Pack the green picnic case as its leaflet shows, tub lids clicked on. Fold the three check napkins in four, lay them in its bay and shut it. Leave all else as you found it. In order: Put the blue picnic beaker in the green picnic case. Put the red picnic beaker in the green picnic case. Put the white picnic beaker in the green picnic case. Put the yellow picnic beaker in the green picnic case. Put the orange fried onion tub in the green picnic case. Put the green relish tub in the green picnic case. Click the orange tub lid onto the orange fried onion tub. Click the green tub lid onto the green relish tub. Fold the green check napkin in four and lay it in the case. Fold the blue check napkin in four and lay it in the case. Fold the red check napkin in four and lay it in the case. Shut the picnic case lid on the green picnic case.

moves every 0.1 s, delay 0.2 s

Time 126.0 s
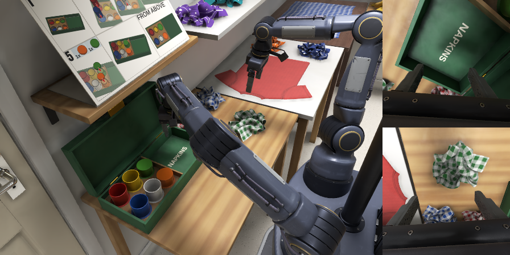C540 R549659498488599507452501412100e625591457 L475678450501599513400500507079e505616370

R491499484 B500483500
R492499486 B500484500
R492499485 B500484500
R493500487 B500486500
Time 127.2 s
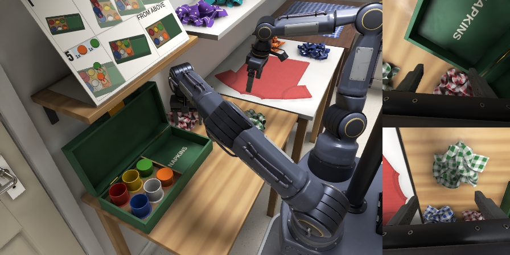C540 R549659498488599507452500412100e631590472 L484678466501599513400500507079e514616386

R498499495 B500495500
R499499496 B500496500
R499500497
R500500498
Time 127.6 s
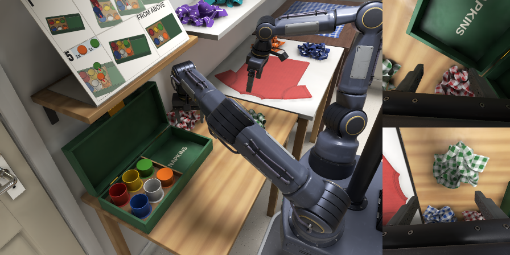C540 R549659498488599507452500412100e632590474 L485678468501599513400500507079e515616388

hold
hold
hold
R502502498500496500497 L506498496
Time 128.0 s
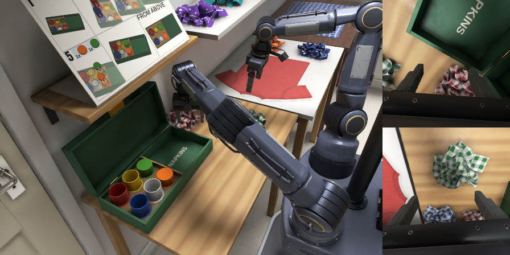C540 R549659498488599507452500412100e632590475 L485678469501599514400500507079e516616389

R504505497500492499500 L512498492500501500500
R506508497500487499500 L518496489500502500500
R507510496500484498500 L522496486500502500500
R507511496500483498497 L525495485500502500500
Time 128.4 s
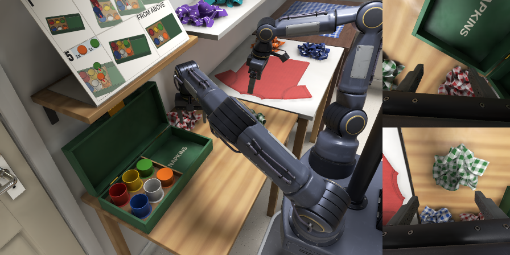C540 R550660497489599506459501409099e632590475 L488677467501599513400500508079e516614387

R508511496500483498500 L525496485500502500500
R508511496501483498497 L525496485500503500500
R508511496501483498500 L525495485
R507510496500483498497 L525495485500502499500
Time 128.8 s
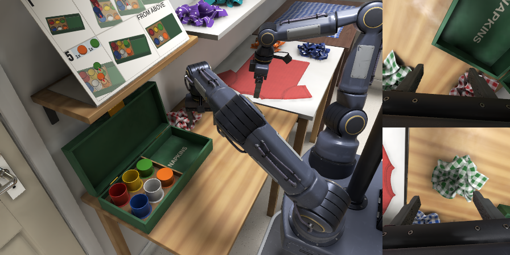C540 R553665496490599503483502402091e633591475 L498676462501599513401499511079e520608380

R507511496500483498500 L525497486500503499497
R507511496500483498497 L523498488500504500500
R508511496500483498500 L522499490500506500500
R508511496500482498497 L520499492499508500494
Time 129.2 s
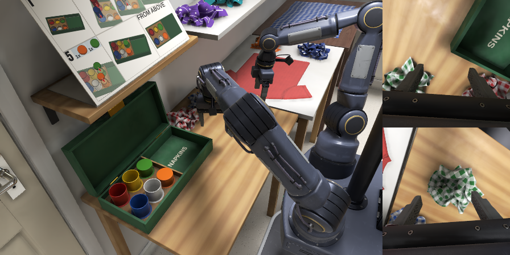C540 R556670495493600502507502400085e634591475 L509675456502599514401500515079e524603374

R508511496500482498500 L517500493498510500500
R507511496501483498497 L516501494498510501494
R508511496501483498500 L517502495499510501500
R508511496500483498497 L517502495499511501494
